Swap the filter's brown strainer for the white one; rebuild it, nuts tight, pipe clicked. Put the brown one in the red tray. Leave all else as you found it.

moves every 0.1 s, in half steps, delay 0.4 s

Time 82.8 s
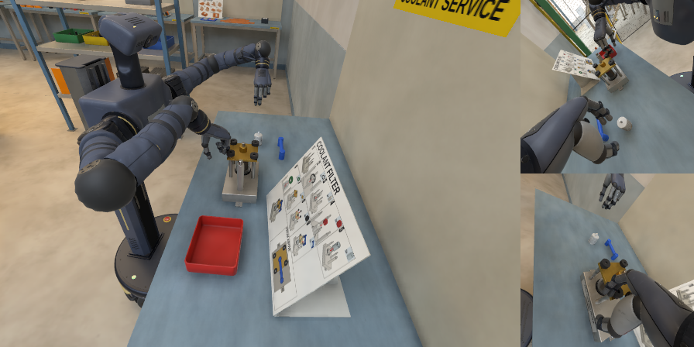C538 R469623431500600500573500569039t516520624i523573625m509574625r490540566l478539560e436578335 L504613530500600500497500600038t515480624i524427625m506426625r490460566l479461560e445593591

R528500542i501508501m500502501
R510502555i502510502
R492504557i503510502
R487502538i503505501
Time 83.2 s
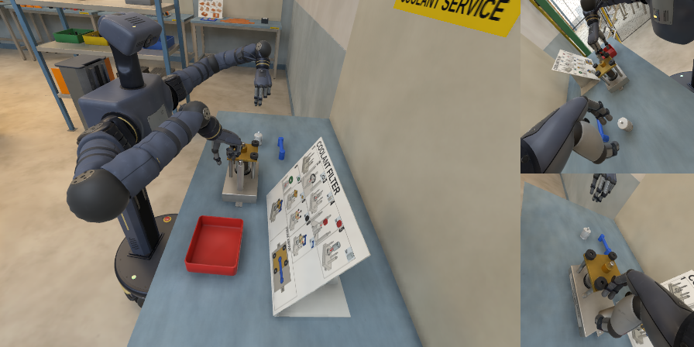C538 R481623426500600500574500568034t516520624i522566624m506572625r490540566l478539560e435580334 L505613529500600500497500600038t515480624i524427625m506426625r490460566l479461560e445593591

Ri500499500
Ri499497499
R501500499i499496499m500501500
hold
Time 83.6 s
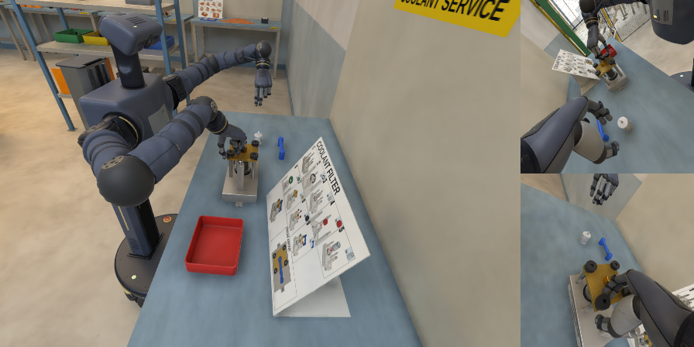C538 R482623436499600500573501568039t516520624i524576626m506573625r490540566l478539560e443578340 L505613529500600500497500600038t515480624i524427625m506426625r490460566l479461560e445593591

hold
R479498507e494488500
R458496508
R451496499
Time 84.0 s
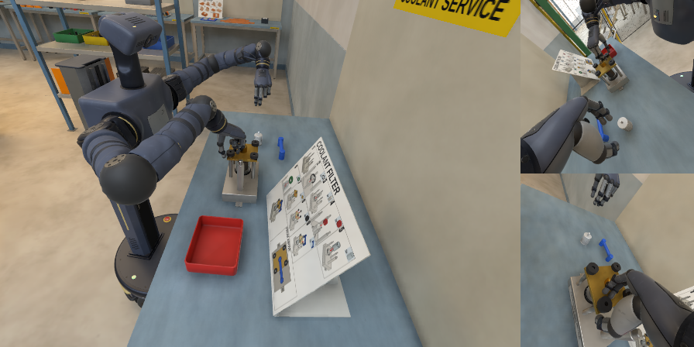C538 R482623436500600500573500568038t516520624i524574625m506573625r490540566l478539560e444577341 L505613529500600500497500600038t515480624i524427625m506426625r490460566l479461560e445593591

R453498484
R469500466m500494499
R487500451m500492498
R516500445m499492498
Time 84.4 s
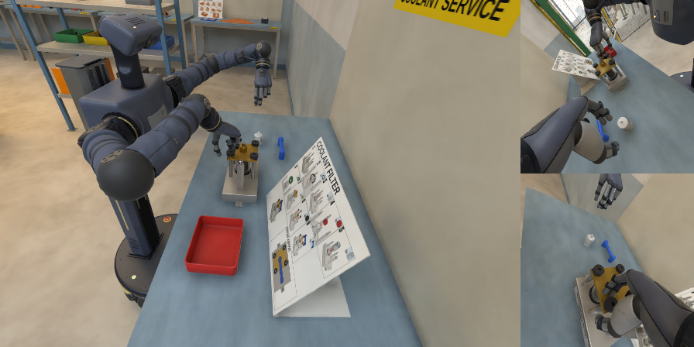C538 R476623437500600500573500568040t516520624i524573625m506577626r490540566l478539560e443576341 L505613529500600500497500600038t515480624i524427625m506426625r490460566l479461560e445593591

R542502446m498493499
R555504465m498499501
R552504493m498501501e514498508
R542500523i500504501m499503501
